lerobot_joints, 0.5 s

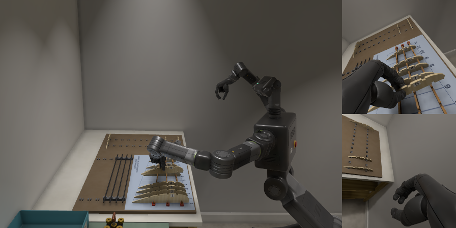R joints 131 50 -73 110 -88 104 -120, 431 -202 332, 0 0 -100, 100 0 0, 14, tips 15 32 125, 23 62 125, 7 61 125, -10 40 66, -22 40 59. L joints 109 80 -98 79 131 -74 -50, 469 442 92, -11 -21 -97, -67 73 -9, 0, tips 15 -40 124, 24 -54 125, 7 -54 125, -10 -43 56, -22 -42 51. Torso joints 193. Base. Camera -242 1615 820, 48 -82 -31, -86 -51 4
{"right_j1.pos": 131.3, "right_j2.pos": 50.3, "right_j3.pos": -73.3, "right_j4.pos": 110.4, "right_j5.pos": -87.8, "right_j6.pos": 103.6, "right_j7.pos": -120.1, "right_grip.pos": 15, "right_thumb_x.pos": 14.7, "right_thumb_y.pos": 31.9, "right_thumb_z.pos": 124.6, "right_index_x.pos": 23.3, "right_index_y.pos": 61.6, "right_index_z.pos": 125.2, "right_middle_x.pos": 6.7, "right_middle_y.pos": 60.9, "right_middle_z.pos": 125.1, "right_ring_x.pos": -9.8, "right_ring_y.pos": 40.5, "right_ring_z.pos": 65.7, "right_little_x.pos": -21.5, "right_little_y.pos": 39.6, "right_little_z.pos": 59.1, "left_j1.pos": 108.7, "left_j2.pos": 80.1, "left_j3.pos": -97.7, "left_j4.pos": 79.0, "left_j5.pos": 131.3, "left_j6.pos": -74.1, "left_j7.pos": -49.9, "left_grip.pos": 0, "left_thumb_x.pos": 15.1, "left_thumb_y.pos": -40.1, "left_thumb_z.pos": 124.0, "left_index_x.pos": 23.7, "left_index_y.pos": -53.5, "left_index_z.pos": 125.4, "left_middle_x.pos": 7.3, "left_middle_y.pos": -54.0, "left_middle_z.pos": 125.2, "left_ring_x.pos": -9.8, "left_ring_y.pos": -42.8, "left_ring_z.pos": 56.1, "left_little_x.pos": -21.7, "left_little_y.pos": -41.8, "left_little_z.pos": 50.7, "t1.pos": 193.2, "forward.pos": 0.0, "left.pos": 0.0, "turn_left.pos": 0.0}

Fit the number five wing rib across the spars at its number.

{"right_j1.pos": 131.3, "right_j2.pos": 50.4, "right_j3.pos": -73.3, "right_j4.pos": 110.4, "right_j5.pos": -87.8, "right_j6.pos": 103.6, "right_j7.pos": -120.2, "right_grip.pos": 15, "right_thumb_x.pos": 14.7, "right_thumb_y.pos": 31.9, "right_thumb_z.pos": 123.9, "right_index_x.pos": 23.5, "right_index_y.pos": 62.0, "right_index_z.pos": 125.4, "right_middle_x.pos": 6.7, "right_middle_y.pos": 61.4, "right_middle_z.pos": 125.1, "right_ring_x.pos": -9.9, "right_ring_y.pos": 40.9, "right_ring_z.pos": 65.1, "right_little_x.pos": -21.3, "right_little_y.pos": 39.5, "right_little_z.pos": 58.9, "left_j1.pos": 105.3, "left_j2.pos": 79.5, "left_j3.pos": -97.5, "left_j4.pos": 72.2, "left_j5.pos": 133.8, "left_j6.pos": -80.1, "left_j7.pos": -61.1, "left_grip.pos": 0, "left_thumb_x.pos": 17.9, "left_thumb_y.pos": -58.2, "left_thumb_z.pos": 116.9, "left_index_x.pos": 21.7, "left_index_y.pos": -44.0, "left_index_z.pos": 121.6, "left_middle_x.pos": 5.9, "left_middle_y.pos": -46.2, "left_middle_z.pos": 121.1, "left_ring_x.pos": -10.1, "left_ring_y.pos": -42.3, "left_ring_z.pos": 55.8, "left_little_x.pos": -21.3, "left_little_y.pos": -41.9, "left_little_z.pos": 50.7, "t1.pos": 193.2, "forward.pos": 0.0, "left.pos": 0.1, "turn_left.pos": 0.0}
